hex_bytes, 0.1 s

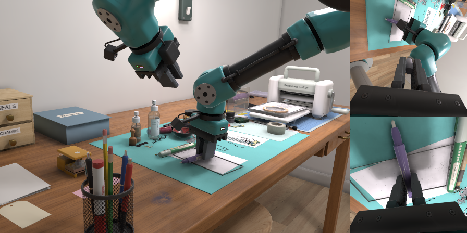R 92 303 808, -6 100 6, -66 -8 75, 13. L -7 82 667, 45 72 53, 40 -69 60, 14. Camera 322, 1 24 97, 100 -3 0

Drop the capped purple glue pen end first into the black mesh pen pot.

8007F2786810858808EA8800800800800800800E87
